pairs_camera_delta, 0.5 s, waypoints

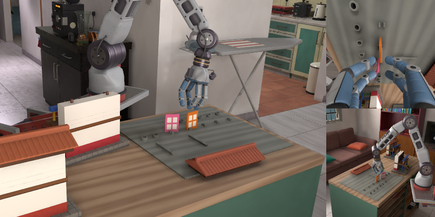R 101 -15 1521, -25 95 17, 62 29 -73, 20, tips 19 -18 147, 18 18 147, -18 18 146, -18 -18 146. Base. Camera 603, 5 -94 -34

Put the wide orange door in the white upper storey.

position x=+0 y=+23 z=+8 rotation rx=+0.1 ry=-0.1 rz=+0.0 thumb thumb_x=+0 thumb_y=+0 thumb_z=+0 index index_x=+0 index_y=+0 index_z=+0 middle middle_x=+0 middle_y=+0 middle_z=+0 ring ring_x=+0 ring_y=+0 ring_z=+0 | base forward=+0 left=+0 turn_left=+0.0
